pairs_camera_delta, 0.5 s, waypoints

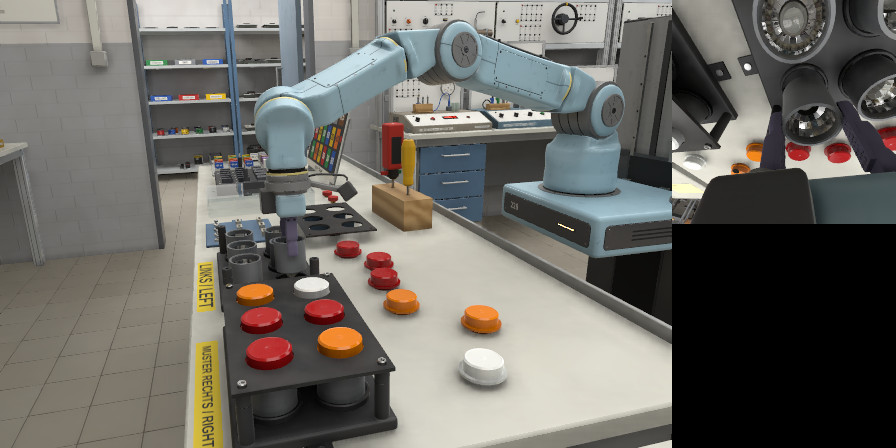R -69 36 785, 4 98 22, -24 -20 95, 48. Base. Camera 335, -3 -96 -28

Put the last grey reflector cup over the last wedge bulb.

position x=+2 y=+16 z=+4 rotation rx=+0.1 ry=+0.0 rz=+0.3 grip=-8 | base forward=+0 left=-1 turn_left=+0.0
